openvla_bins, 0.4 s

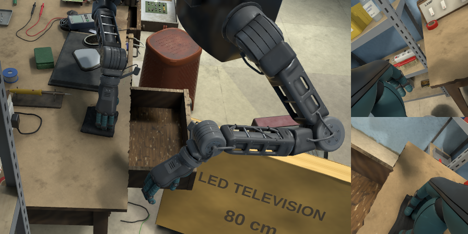R -223 17 1550, -13 65 75, -10 74 -66, 27, tips 15 25 124, 21 67 125, 4 68 125, -12 69 121. L -40 203 1274, -13 70 70, 90 -21 38, 55, tips 15 -12 124, 21 -82 126, 4 -82 125, -13 -82 121. Base. Camera 1870, 13 -70 -70

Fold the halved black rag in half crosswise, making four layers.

131 111 121 115 126 127 78 128 128 128 128 129 128 128 128 128 128 128 128 128 128 128 128 128 128 146 128 128 128 128 128 128 128 128 128 128 128 128 128 128 128
